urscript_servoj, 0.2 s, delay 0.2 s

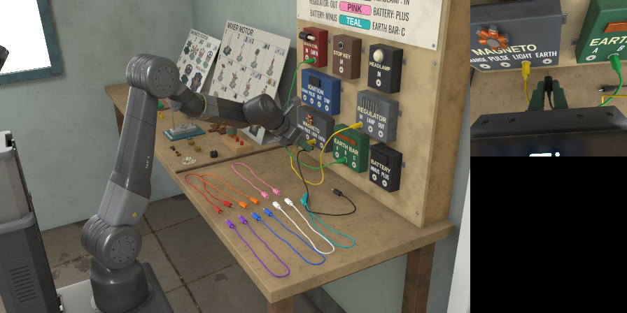R joints -19 33 82 -32 25 43, 718 117 904, 70 0 -71, 1 -100 0, 13. Torso joints 261. Base. Camera -46 -1096 1541, 36 83 -42, 91 -42 -6
servoj([-0.3340, 0.5721, 1.4359, -0.5610, 0.4400, 0.7515])
rq_move(224)
set_torso([0.261])
set_base([0.000, 0.000, 0.0000])

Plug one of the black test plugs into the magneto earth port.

servoj([-0.3300, 0.5933, 1.4015, -0.5416, 0.4493, 0.7283])
rq_move(255)
